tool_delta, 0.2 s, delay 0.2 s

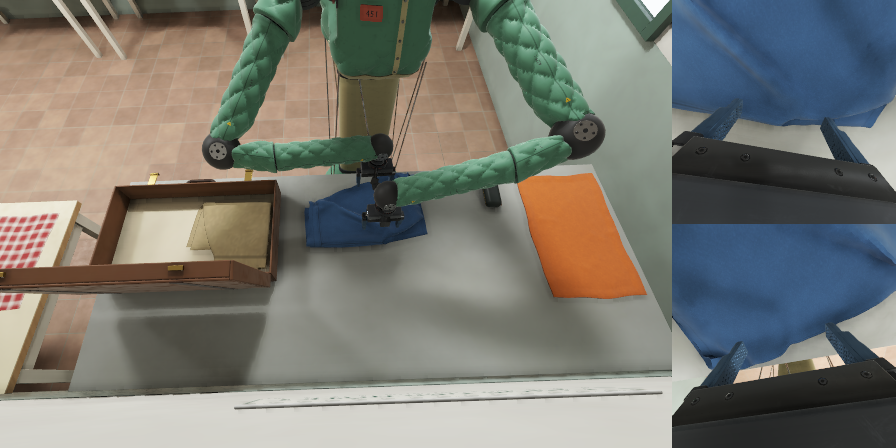R 127 1025 673, 0 100 0, -100 0 -5, 110. L 141 1026 490, 0 100 1, 100 0 5, 110. Base. Camera 1894, -2 90 43, 100 2 0

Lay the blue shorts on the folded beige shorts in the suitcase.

R500495533500500500499 L500499534500500500501 B500500500
